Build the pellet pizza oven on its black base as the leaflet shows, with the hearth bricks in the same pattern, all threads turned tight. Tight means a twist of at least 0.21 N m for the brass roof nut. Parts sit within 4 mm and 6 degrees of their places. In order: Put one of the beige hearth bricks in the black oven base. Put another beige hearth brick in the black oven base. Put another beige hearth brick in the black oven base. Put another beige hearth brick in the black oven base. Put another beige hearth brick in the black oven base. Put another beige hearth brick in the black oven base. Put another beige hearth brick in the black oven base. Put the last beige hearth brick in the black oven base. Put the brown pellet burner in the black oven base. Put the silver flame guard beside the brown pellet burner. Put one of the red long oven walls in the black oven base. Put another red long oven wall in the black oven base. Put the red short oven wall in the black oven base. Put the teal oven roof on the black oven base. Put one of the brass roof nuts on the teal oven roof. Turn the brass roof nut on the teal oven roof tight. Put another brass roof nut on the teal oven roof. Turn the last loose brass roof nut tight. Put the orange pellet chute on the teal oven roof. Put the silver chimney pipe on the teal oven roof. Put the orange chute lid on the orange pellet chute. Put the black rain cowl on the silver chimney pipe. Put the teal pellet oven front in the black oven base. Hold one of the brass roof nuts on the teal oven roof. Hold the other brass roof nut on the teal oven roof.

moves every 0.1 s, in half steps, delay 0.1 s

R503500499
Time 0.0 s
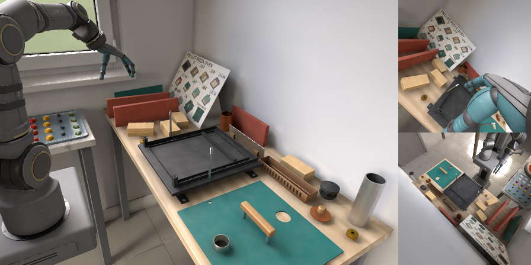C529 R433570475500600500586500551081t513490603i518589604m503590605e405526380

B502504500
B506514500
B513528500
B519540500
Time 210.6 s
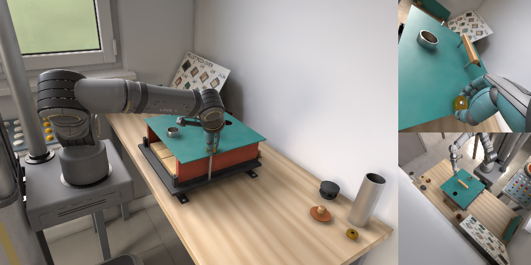C529 R514611428500600500532500595020t507522604i518555605m504555605e438549372

hold
hold
hold
Rt513523493i499485495m500493497
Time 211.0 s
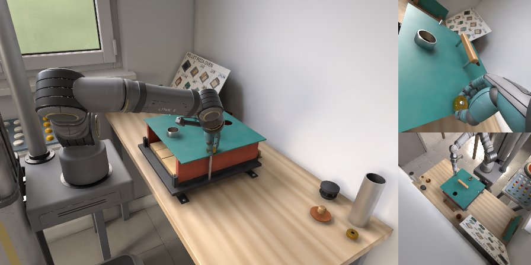C529 R514611428500600500533500595020t507522604i518555605m504555605e438549372

Rt506508499i499495499m500497499
Rt500499500i500501500m500501500
Rt501499500i500501500m500501500
Rt502498500i500502500m500502500
Rt502498500i499502500m500502500
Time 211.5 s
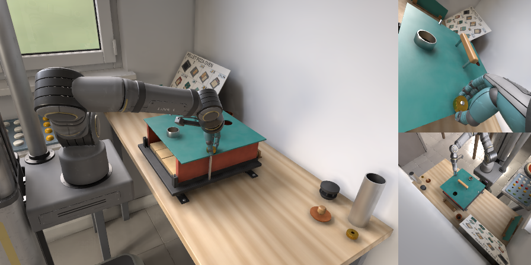C529 R513611428500600500534500594024t505520604i519557606m504557606e437549372

Rt502494500i499505500m500505500
Rt504493500i499509499m500508499
Rt504495500m500506499
Rt504498501i500503500m500503500
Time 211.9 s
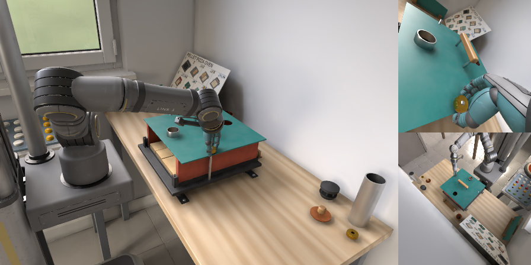C529 R513611428500600500534500594037t509514604i518564605m504563605e437549372

R502496501
R502484501t502501500
R507472499500504500500t501501500i500499500
R534476489500518500500
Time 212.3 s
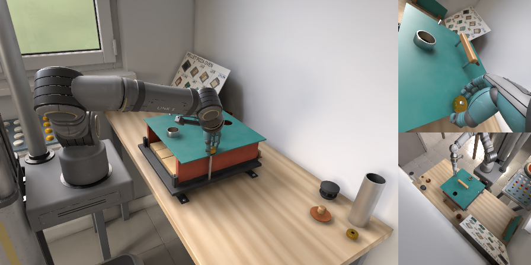C529 R513610428500600500534500594039t512514604i518565605m504565605e437548372

R567490477500538500500t501498500i500501500m500502500
R601514466500554500500
R619534459500564500500
R627548456500570500500t500499500i500501500
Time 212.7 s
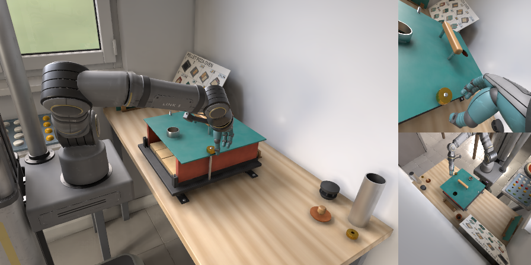C529 R524609425499600500552501586041t513512604i518566605m504567605e439547375

R630556455500572500500
R630560455498572499500
R630564455499572497500
R622568456497572497500
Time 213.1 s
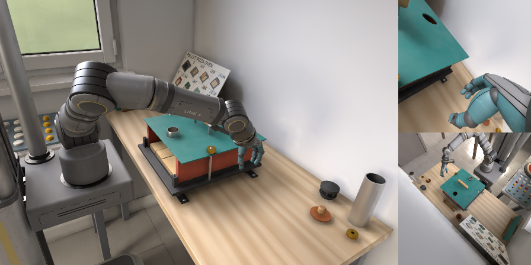C529 R546619417498600500583501556042t513512604i518566605m504567605e454549383

R612572460497568497500e579534555
R588574469499560497500e567538545
R562570479499550497500e553536534
R535552489e531524523
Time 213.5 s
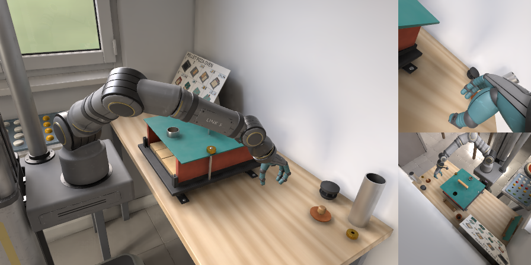C529 R560629412499600501596501528042t513512604i518566605m504567605e463553389

R517530497498518499500e516512514
hold
hold
hold
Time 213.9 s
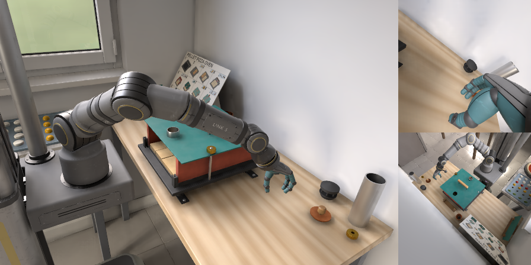C529 R563634411499600500598501518042t513512604i518566605m504567605e467556392

R500500500
B500499500
B503492500
B507479500
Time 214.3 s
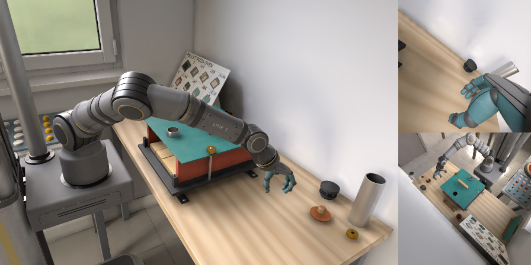C529 R564634411499600500598501518042t513512604i518566605m504567605e467556392

B511464500
B515452500
B517445500
B518443500
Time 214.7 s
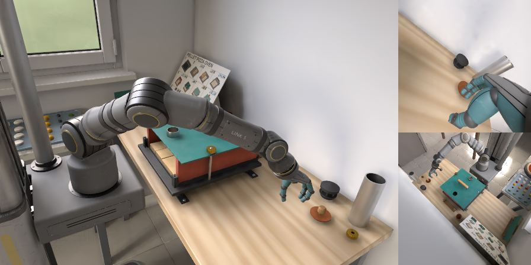C529 R576634400499600500598501518042t513512604i518566605m504567605e477556383

B516447500
B514455499
B510467499
B506482500
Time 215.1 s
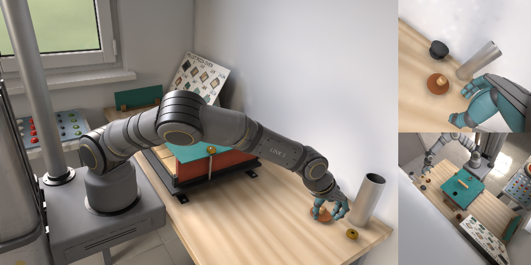C529 R592634384499600500598501517042t513512604i518566605m504567605e494556367

hold
hold
hold
hold
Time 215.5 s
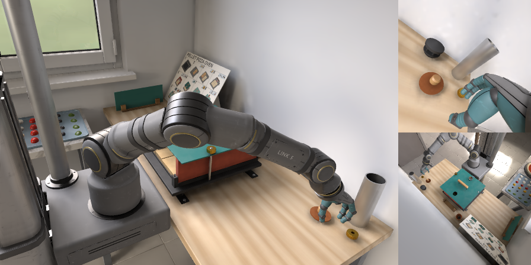C529 R594634383499600500598501518042t513512604i518566605m504567605e498556364

hold
hold
R504498502
R524490500e512522497
R550484500e527548494
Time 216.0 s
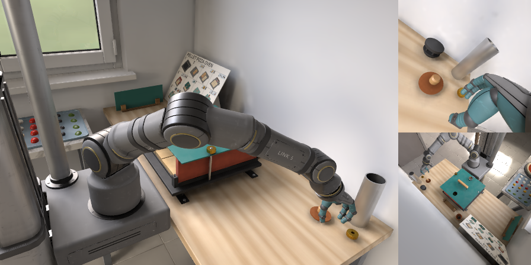C529 R595633383499600500598501518042t513512604i518566605m504567605e498557364

R580490498e549582504
R593506498
R580532496
R555548498
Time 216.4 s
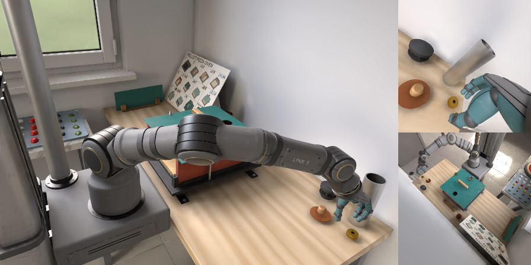C529 R608633383499600500598501518042t513512604i518566605m504567605e507571366

R529542498499500497500
hold
hold
hold
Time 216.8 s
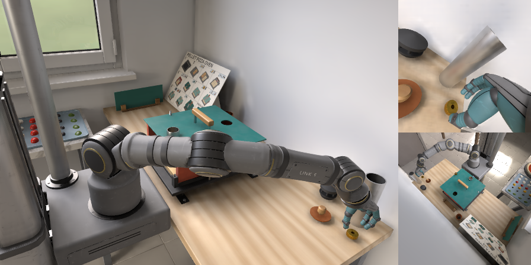C529 R611639383500600500598501518042t513512604i518566605m504567605e510577369

hold
R500512500
R500522500
R500532500
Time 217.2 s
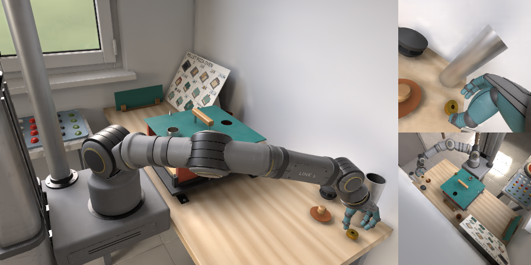C529 R611640383500600500598500518042t513512604i518566605m504567605e510578369

R500534500
R500532500
R500526500t500503500i500497500m500497500
R500518500t500505500i500495500m500495500
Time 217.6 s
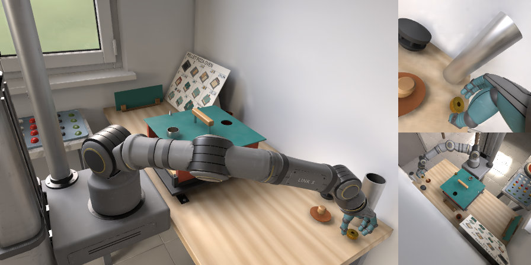C529 R612645383500600500598500518042t513512604i518566605m504567605e510580369

Rt500505500i500495500m500495500
Rt500505500i500495500m500495500
Rt500504500i500495500m500495500
Rt500504500i500495500m500495500
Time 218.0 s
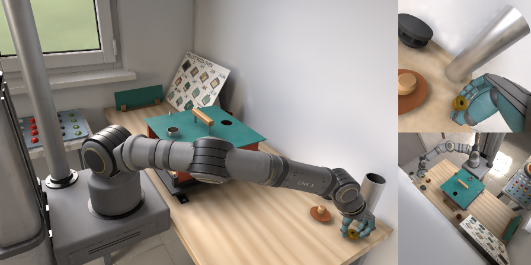C529 R612647382500600500598500518030t513517605i518560605m504561605e510581369

Rt500504500i500495500m500495500
Rt500504500i500494500m500495500
Rt500499500i500499500m500494500
Rt500502499i500498499m500499499
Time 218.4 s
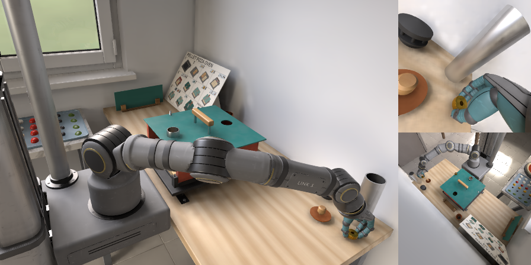C529 R612647382500600500598500518024t513519605i518556606m504555606e510581369

Rt501512498i500493498m500498499
Rt501521495i500488497m500496498
Rt501518495
Rt501518495i499487496m500494498
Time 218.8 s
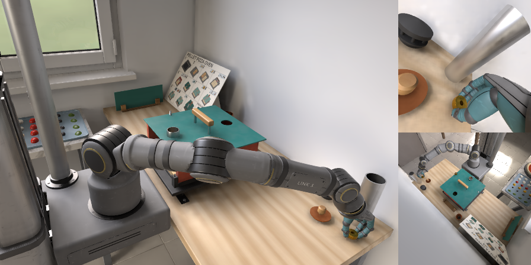C529 R612647382500600500598500518021t512522605i518556606m503555605e510581369

Rt502518495
R502496501i499486495
R502480501t502519494
R500458500m500494498
